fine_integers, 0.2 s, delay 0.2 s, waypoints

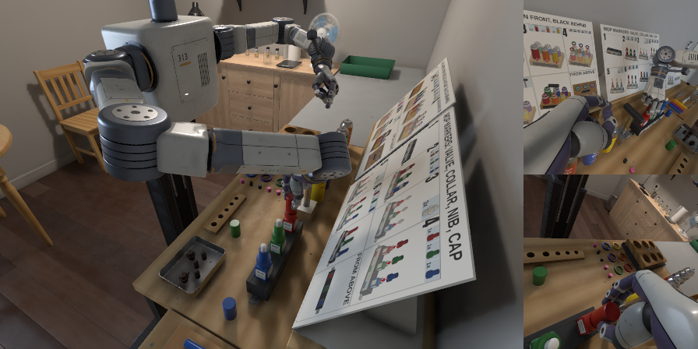R 521 -156 146, -4 -3 -100, -63 77 0, 20, tips 15 29 124, 24 64 126, 7 63 125, -10 43 56, -22 41 51. L 456 153 284, -26 -72 -64, -94 34 0, 0, tips 33 -78 95, 28 -110 121, 5 -40 64, -9 -38 59, -22 -37 55. Base. Camera 684 -635 601, -37 71 -60, 89 46 -1
52127,-15585,14650,10411,-29155,319,2022,1537,2851,12369,2419,6412,12556,665,6334,12488,-1008,4339,5579,-2161,4133,5119,45566,15344,28434,13479,-19275,6326,0,3305,-7806,9462,2839,-11036,12139,534,-4048,6425,-947,-3781,5873,-2183,-3722,5469,0,0,0

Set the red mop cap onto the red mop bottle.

52098,-15632,14649,-7379,-30090,-93,587,1734,4351,11969,2260,5559,12318,634,5615,12204,-1041,4287,5586,-2118,4130,5123,45578,15362,28446,13652,-19294,6374,0,3310,-7812,9460,2849,-11152,12053,535,-4054,6425,-958,-3753,5823,-2194,-3706,5448,1,58,3
